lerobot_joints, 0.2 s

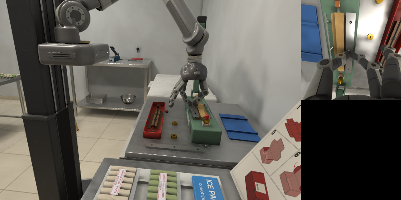R joints -38 52 -45 111 47 46 125, 580 17 101, 5 0 -100, -100 0 -5, 1, tips 0 -15 176, 30 95 176, 0 9 178, -30 95 177. Torso joints 944. Base. Camera 471 -794 366, -9 94 -32, 99 11 3
{"j1.pos": -37.9, "j2.pos": 52.2, "j3.pos": -44.7, "j4.pos": 110.6, "j5.pos": 46.9, "j6.pos": 46.4, "j7.pos": 124.7, "grip.pos": 0, "thumb_x.pos": 0.0, "thumb_y.pos": -15.2, "thumb_z.pos": 176.1, "index_x.pos": 30.3, "index_y.pos": 94.9, "index_z.pos": 176.0, "middle_x.pos": 0.0, "middle_y.pos": 8.7, "middle_z.pos": 178.1, "ring_x.pos": -30.3, "ring_y.pos": 94.5, "ring_z.pos": 176.6, "t1.pos": 943.6, "forward.pos": 0.0, "left.pos": 0.0, "turn_left.pos": 0.0}

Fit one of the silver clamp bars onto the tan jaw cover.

{"j1.pos": -37.5, "j2.pos": 52.7, "j3.pos": -44.2, "j4.pos": 110.5, "j5.pos": 47.7, "j6.pos": 45.8, "j7.pos": 124.3, "grip.pos": 0, "thumb_x.pos": 0.0, "thumb_y.pos": 20.9, "thumb_z.pos": 154.2, "index_x.pos": 30.3, "index_y.pos": 94.9, "index_z.pos": 176.0, "middle_x.pos": 0.0, "middle_y.pos": -40.0, "middle_z.pos": 139.3, "ring_x.pos": -30.3, "ring_y.pos": 95.0, "ring_z.pos": 176.5, "t1.pos": 943.7, "forward.pos": -0.1, "left.pos": 0.0, "turn_left.pos": 0.0}
